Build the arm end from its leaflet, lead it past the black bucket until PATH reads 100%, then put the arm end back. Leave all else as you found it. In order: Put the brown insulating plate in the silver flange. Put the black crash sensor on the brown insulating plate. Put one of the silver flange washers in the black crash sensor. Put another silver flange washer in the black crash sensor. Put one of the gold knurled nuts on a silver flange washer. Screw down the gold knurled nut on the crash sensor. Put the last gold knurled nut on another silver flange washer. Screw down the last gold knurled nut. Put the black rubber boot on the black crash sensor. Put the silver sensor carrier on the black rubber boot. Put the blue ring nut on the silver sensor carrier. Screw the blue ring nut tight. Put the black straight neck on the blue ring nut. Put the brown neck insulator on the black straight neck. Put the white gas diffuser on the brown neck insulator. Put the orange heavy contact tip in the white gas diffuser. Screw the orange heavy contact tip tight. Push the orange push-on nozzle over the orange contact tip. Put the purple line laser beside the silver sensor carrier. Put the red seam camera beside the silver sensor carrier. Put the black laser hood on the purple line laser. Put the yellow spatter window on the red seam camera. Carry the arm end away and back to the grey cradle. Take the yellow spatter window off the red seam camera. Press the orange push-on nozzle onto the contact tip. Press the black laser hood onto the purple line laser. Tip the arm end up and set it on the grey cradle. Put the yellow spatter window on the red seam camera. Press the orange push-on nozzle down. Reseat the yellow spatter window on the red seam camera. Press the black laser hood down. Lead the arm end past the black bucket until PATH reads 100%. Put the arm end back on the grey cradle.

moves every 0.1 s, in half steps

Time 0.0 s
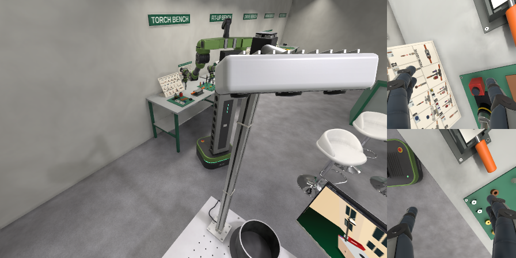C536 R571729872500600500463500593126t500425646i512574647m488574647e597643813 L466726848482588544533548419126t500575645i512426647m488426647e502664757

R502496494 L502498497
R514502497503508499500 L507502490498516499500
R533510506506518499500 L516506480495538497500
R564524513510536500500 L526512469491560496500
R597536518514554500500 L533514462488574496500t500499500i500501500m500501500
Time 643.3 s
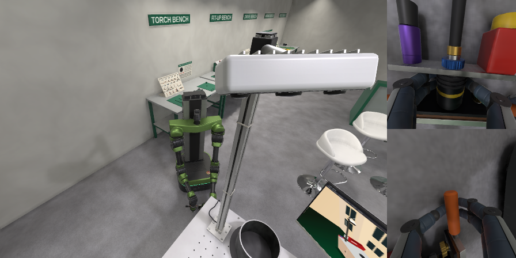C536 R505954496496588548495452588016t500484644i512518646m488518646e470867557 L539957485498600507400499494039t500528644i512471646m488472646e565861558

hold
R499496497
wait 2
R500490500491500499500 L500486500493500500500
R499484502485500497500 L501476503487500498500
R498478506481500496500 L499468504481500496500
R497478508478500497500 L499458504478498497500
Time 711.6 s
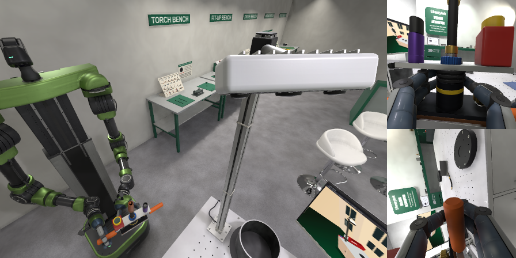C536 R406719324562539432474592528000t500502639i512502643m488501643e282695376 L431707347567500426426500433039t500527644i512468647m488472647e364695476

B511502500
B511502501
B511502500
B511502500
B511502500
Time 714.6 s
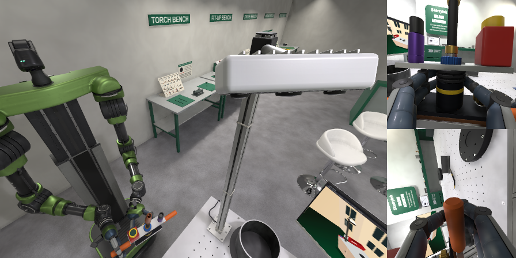C536 R427719312562539432473592528000t500502639i512502643m488501643e303695364 L452707336567500426426500433039t500527644i512468647m488472647e385695464

B511502500
B511502500
B510502500
B510502501
B509501500
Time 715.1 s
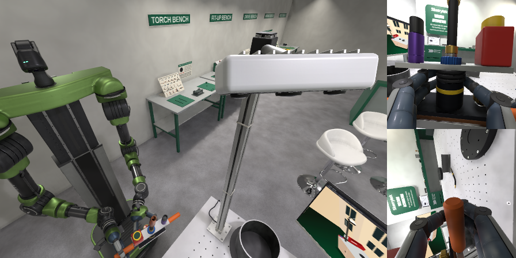C536 R432719310562539432473592528000t500502639i512502643m488501643e308695361 L457707333568500426426500432039t500527644i512468647m488472647e389695462

B508501500
B506501500
B506501501
B505501500
B504501500
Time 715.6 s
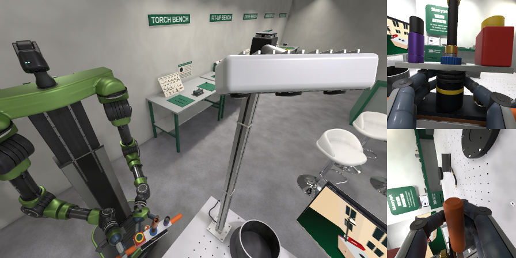C536 R434719308562539432473592528000t500502639i512502643m488501643e311695359 L459707332568500426426500432039t500527644i512468647m488472647e392695460

hold
hold
B501500500
hold
B503501500
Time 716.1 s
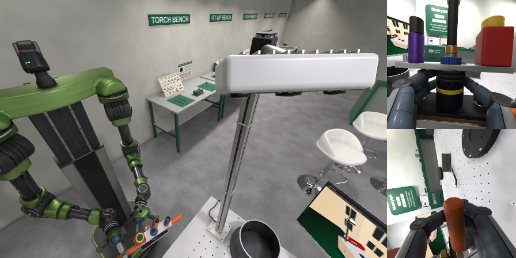C536 R435719308562539432473592528000t500502639i512502643m488501643e311695359 L460707331568500426426500432039t500527644i512468647m488472647e393695459

B504501500
B506501500
B507501500
B508501500
B508501500
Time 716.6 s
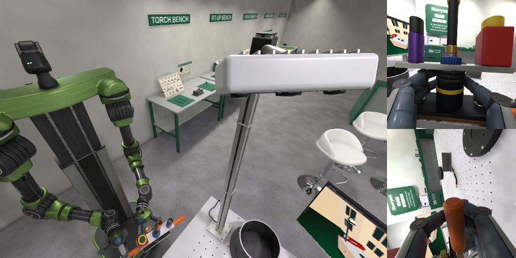C536 R438719306562539432473592528000t500502639i512502643m488501643e314695358 L463707330568500426426500432039t500527644i512468647m488472647e396695458

B509502501
B510502501
B511502500
B511502500
B511502500
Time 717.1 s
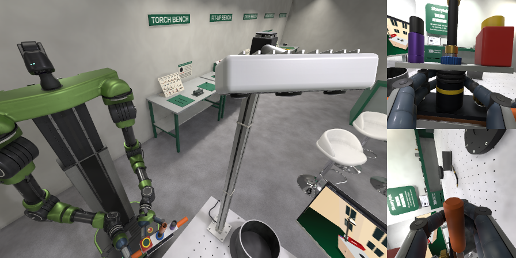C536 R443719304562539432473592528000t500502639i512502643m488501643e319695355 L468707327568500426426500432039t500527644i512468647m488472647e400695455

B511502500
B511502500
B511502501
B510502501
B510502500
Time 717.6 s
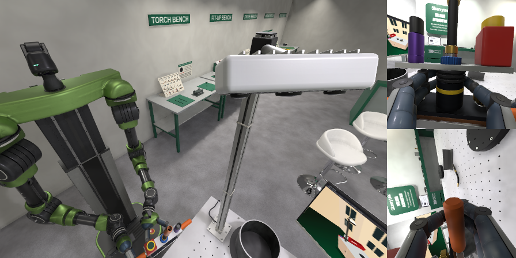C536 R448719301563539432473592528000t500502639i512502643m488501643e324695352 L472707325568500427427500432039t500527644i512468647m488472647e405695453

B509501500
B508501500
B507501500
B507502500
B506501500
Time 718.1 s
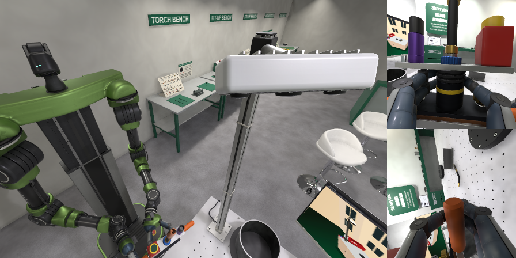C536 R451719299563539432473592528000t500502639i512502643m488501643e327695350 L476707323568500427427500432039t500527644i512468647m488472647e409695451

B504501500
Lt500469486m500528489 B503500500
hold
hold
B501500500
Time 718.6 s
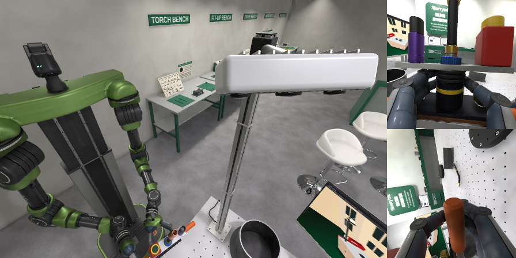C536 R452719299563539432473592528000t500502639i512502643m488501643e328695349 L477707322568500426426500432039t500527643i512468647m488472647e410695450

B502501500
B503501500
B505501500
B506501500
B507501501
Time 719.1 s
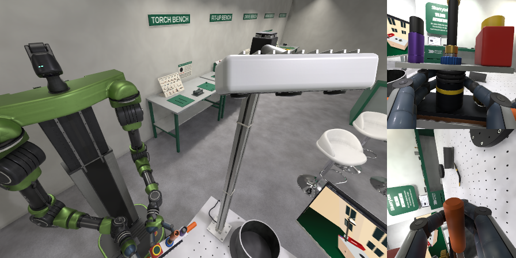C536 R454719298563539432473592528000t500502639i512502643m488501643e330695349 L479707321568500427427500432039t500527643i512468647m488472647e411695449

B508501501
B509502500
B509502500
B510502500
B511502500
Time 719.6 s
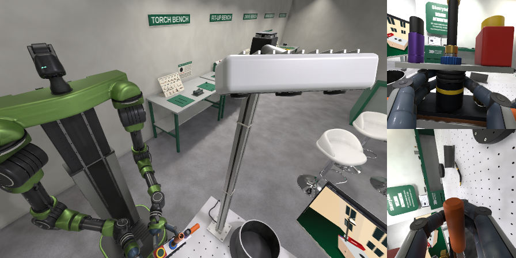C536 R459719295563539432473592528000t500502639i512502643m488501643e334695346 L483707319568500427427500432039t500526643i512468647m488472647e415695447

B511502500
B511502501
B511502501
B511502500
B511502500
